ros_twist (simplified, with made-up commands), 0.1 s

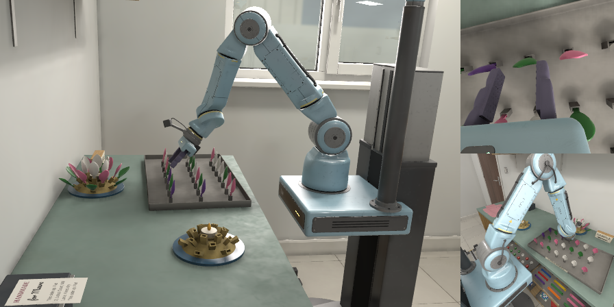R 547 -127 78, 63 4 -77, 7 -100 0, 41. Base. Camera 580 1326 508, -15 -95 -27, -99 14 4

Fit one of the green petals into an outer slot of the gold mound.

twist: {linear: {x: 0.023, y: 0.006, z: -0.056}, angular: {x: 0.00, y: 0.00, z: 0.00}}
gripper: {position: 0.041}
cmd_vel: {linear: {x: 0.000, y: 0.000}, angular: {z: 0.00}}
